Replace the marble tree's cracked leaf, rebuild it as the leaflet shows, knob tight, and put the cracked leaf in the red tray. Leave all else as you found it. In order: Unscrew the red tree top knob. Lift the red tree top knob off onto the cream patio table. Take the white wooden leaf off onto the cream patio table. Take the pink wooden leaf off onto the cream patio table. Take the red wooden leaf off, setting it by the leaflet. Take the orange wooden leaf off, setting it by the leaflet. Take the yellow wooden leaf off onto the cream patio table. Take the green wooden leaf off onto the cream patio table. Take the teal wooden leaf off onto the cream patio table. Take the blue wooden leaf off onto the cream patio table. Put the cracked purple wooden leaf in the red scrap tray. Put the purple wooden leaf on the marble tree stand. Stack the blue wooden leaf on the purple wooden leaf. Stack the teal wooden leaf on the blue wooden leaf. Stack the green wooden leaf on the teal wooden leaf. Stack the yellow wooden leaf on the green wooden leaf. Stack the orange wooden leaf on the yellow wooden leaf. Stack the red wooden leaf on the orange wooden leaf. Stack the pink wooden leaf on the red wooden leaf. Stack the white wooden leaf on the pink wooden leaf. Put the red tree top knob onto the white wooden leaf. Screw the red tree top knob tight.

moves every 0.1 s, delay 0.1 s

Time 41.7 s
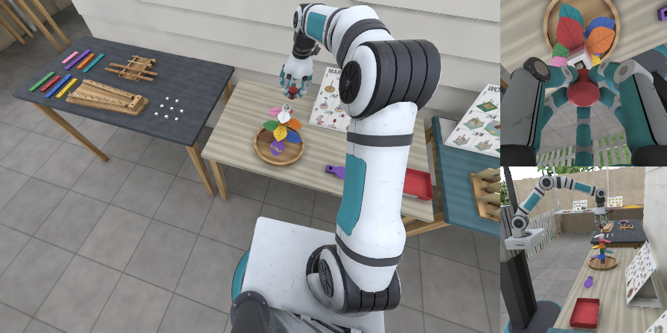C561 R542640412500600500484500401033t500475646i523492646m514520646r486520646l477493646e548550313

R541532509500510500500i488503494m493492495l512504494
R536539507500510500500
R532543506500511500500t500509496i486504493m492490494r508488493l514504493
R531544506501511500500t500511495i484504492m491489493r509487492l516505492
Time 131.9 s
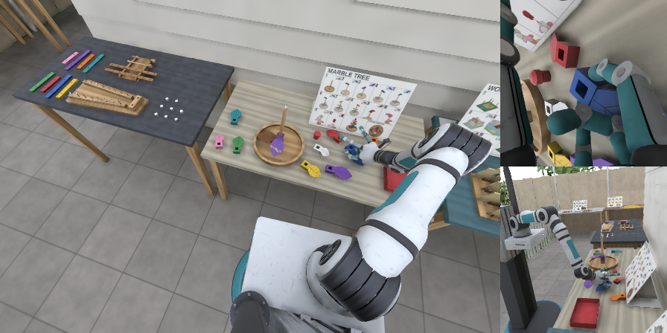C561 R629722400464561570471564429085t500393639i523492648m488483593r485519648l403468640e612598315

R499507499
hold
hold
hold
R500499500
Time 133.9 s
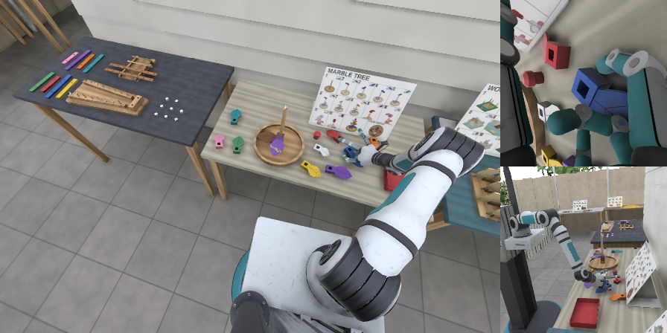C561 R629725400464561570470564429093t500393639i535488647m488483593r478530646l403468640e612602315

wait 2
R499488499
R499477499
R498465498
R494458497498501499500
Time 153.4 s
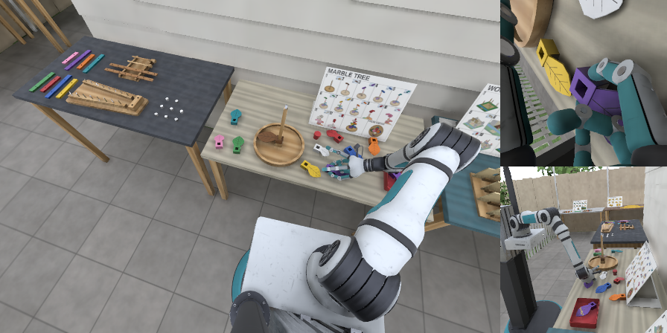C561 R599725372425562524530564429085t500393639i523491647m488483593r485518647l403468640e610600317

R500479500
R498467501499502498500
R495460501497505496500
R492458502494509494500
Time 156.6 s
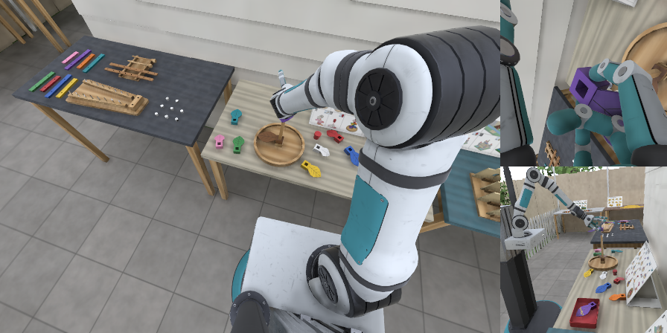C561 R538647409524561575429564470085t500393639i523492647m488483593r485518648l403468640e542536292

hold
hold
hold
hold
hold
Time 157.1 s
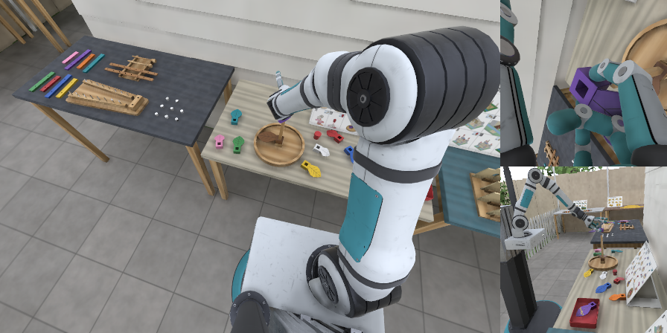C561 R537649410523561575429564470085t500393639i523492647m488483593r485518648l403468640e541537293

R502499498
hold
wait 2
R501503499497499500500
R501506499495497499500
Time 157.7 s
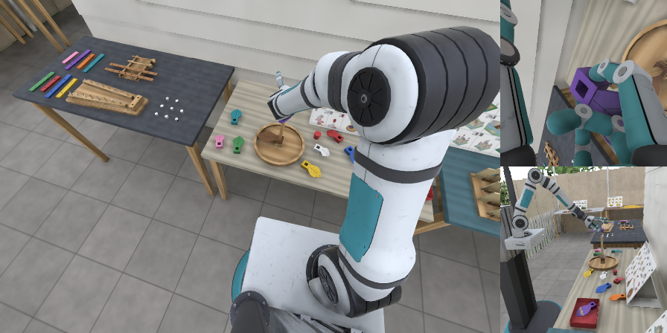C561 R537649409523561575429564470085t500393639i523492647m488483593r485518648l403468640e541537293

R501510499
R501513498498499500500
R500514498
R500514499
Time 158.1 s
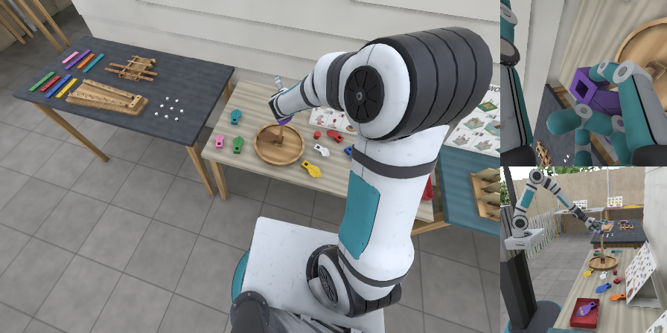C561 R537653409522565573431563465085t500393639i523492647m488483593r485518648l403468640e541538296

R500516499
R501519499
R501527499
R501535498
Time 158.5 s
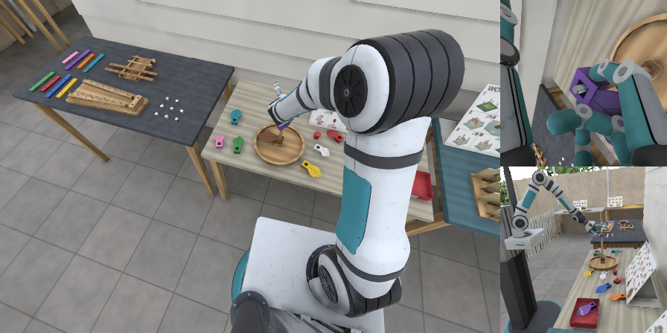C561 R537661409522565572431563464085t500393639i523492647m488483593r485518648l403468640e540541301

R501541498
R501543499
R501544499
R501544498
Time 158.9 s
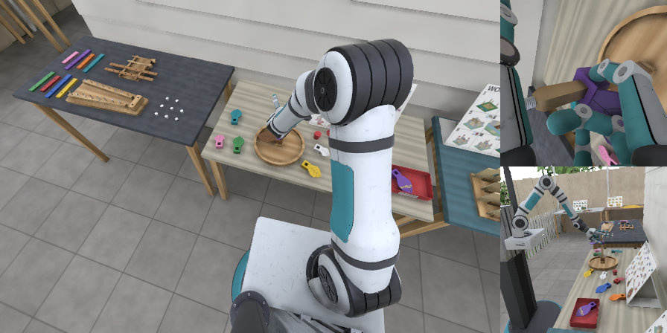C561 R537678409522566572431563464085t500393639i523492647m488483593r485518648l403468640e537551312

R501544498
R500543498
R500538498i497501499r504500498
R501531499i495502499r506500498
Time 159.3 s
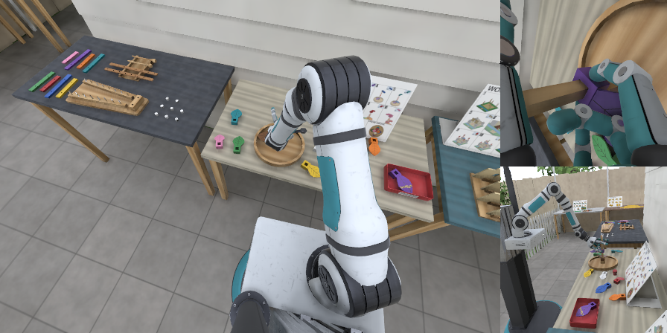C561 R537698409522566572431563464085t500393639i523492647m488483593r485518648l403468640e534564323

R501522499i493503498r508499496
R501515498i491504497r510496495
R500507498i489506495r511493494
Ri488507493r512491494
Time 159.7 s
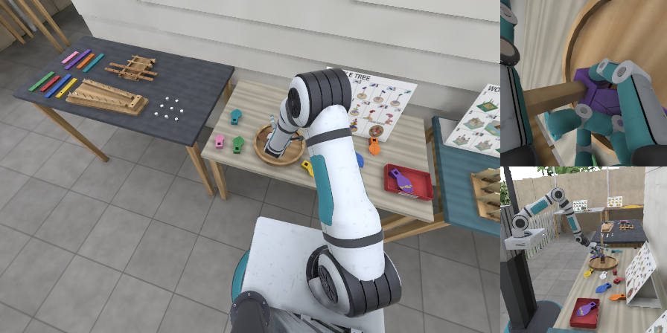C561 R537709409522565573431563464086t500393639i523491648m488483593r486521647l403468640e533573328

hold
Ri498503498r502497500
Ri509498500r494508501
Ri508498499r496507499
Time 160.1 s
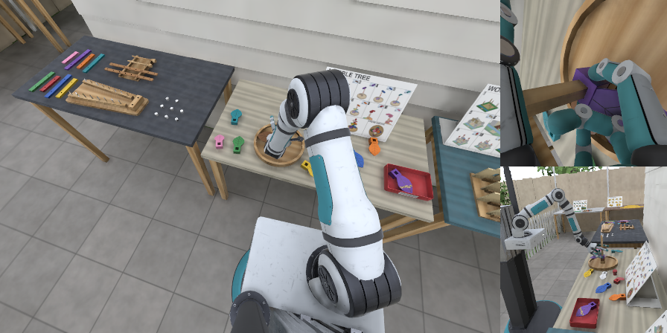C561 R537710409522565572431563464085t500393639i523491647m488483593r485520647l403468640e532573328

Ri508498499r497507499
Ri508497500r495507499
Ri505499500r497504500
hold
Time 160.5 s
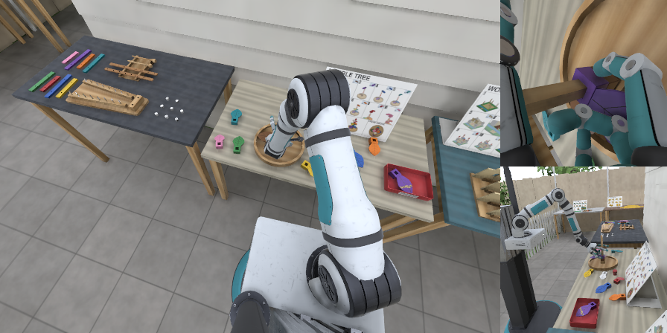C561 R537710409522565572431563464091t500393639i532489647m488483593r481527646l403468640e532573328

hold
hold
R501499499
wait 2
R498491492
R496483484
R493476475
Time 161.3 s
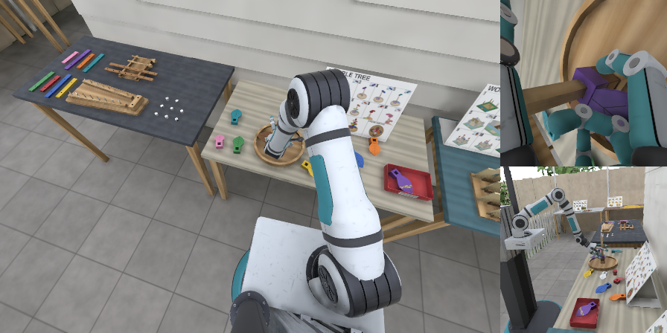C561 R537709408522565572431563464093t500393639i535489647m488483593r479529646l403468640e532572327

R492473468
R495469462497498498500
R502467460494495497500
R517471464489494496500
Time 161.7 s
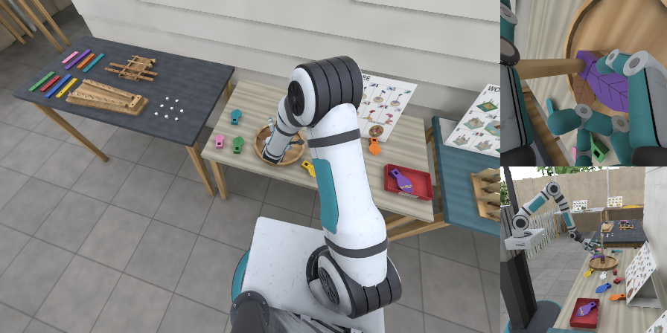C561 R534697395522566572432563462093t500393639i535489647m488483593r479529646l403468640e531559318

R533478470485495496500
R545487479482495497500
R551494485482495498500
R548498492485495501500
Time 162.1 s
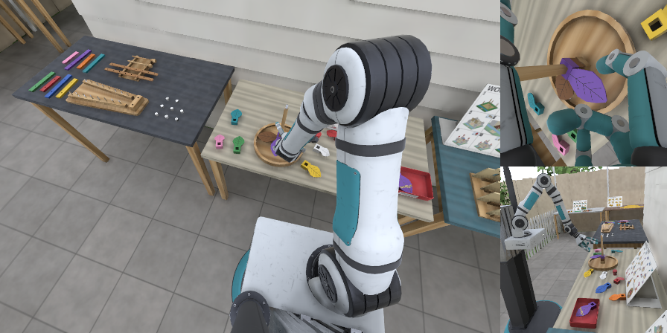C561 R545688382520578559439557445093t500393639i535489647m488483593r479529646l403468640e541545307

R543501496488496503500
R543503497489496504500
R549506498491494506500
R551508499493493508500
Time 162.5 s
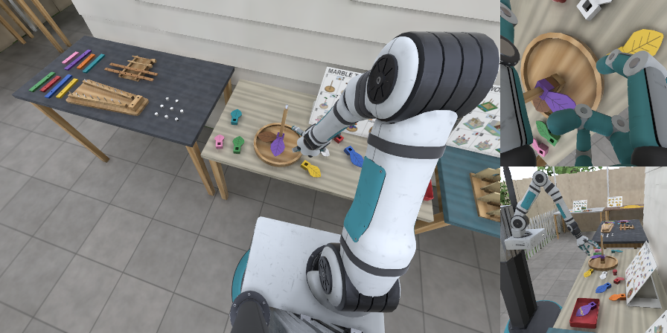C561 R565689380513589544442543431093t500393639i535489647m488483593r479529646l403468640e554543305

R542508499496494507500
R530505500499495506500
R524504501501495505500
R524504501501496505500
